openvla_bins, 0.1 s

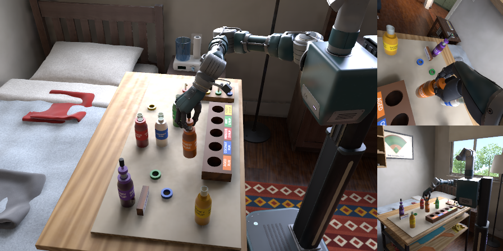R 3 -3 1148, 1 76 65, -83 37 -42, 14, tips 15 32 124, 23 62 126, 6 62 125, -10 43 56, -22 42 51. Base. Camera 934, 2 -78 -63

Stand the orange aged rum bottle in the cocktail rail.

136 128 124 129 117 118 0 128 126 129 128 128 128 128 129 129 128 128 128 128 128 128 128 128 128
